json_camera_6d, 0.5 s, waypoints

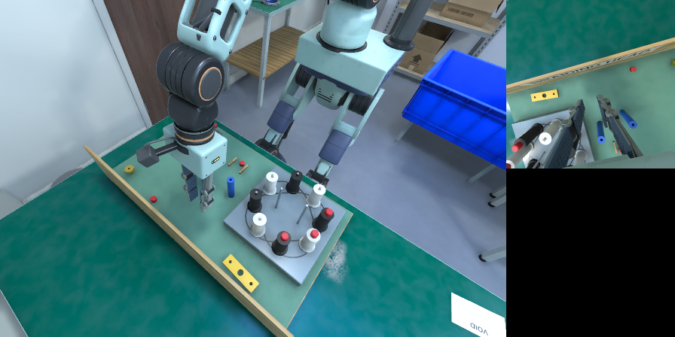R -121 64 511, -14 68 72, -78 -52 35, 31. Base. Camera 589, 6 -59 -80
{"arm": {"position": [-0.121, 0.064, 0.511], "rotation": [-0.611, 0.516, -0.600, -0.780, -0.523, 0.345], "gripper": 0.031}, "base": [0.000, 0.000, 0.000]}

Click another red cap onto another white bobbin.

{"arm": {"position": [-0.262, 0.046, 0.577], "rotation": [-0.791, 0.391, -0.471, -0.597, -0.663, 0.453], "gripper": 0.031}, "base": [0.000, 0.000, 0.000]}
